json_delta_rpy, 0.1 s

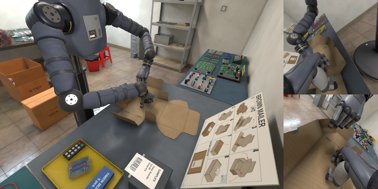R 436 -13 -4, 1 1 -100, 9 100 1, 7, tips 17 31 104, 18 64 105, 6 43 72, -10 41 64, -21 40 58. L 361 105 64, 0 0 -100, 9 100 0, 18, tips 18 -23 106, 17 -69 108, 7 -44 68, -10 -42 59, -22 -41 54. Base. Camera 630 -657 557, -26 77 -58, 94 35 5

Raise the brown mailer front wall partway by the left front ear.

{"right": {"position": {"x": 2.6, "y": -4.4, "z": 11.4}, "grip": 0.12}, "left": {"position": {"x": 10.1, "y": -8.6, "z": 4.8}, "grip": 0.23, "middle": {"middle_x": 0.0, "middle_y": -0.2, "middle_z": 1.7}}}
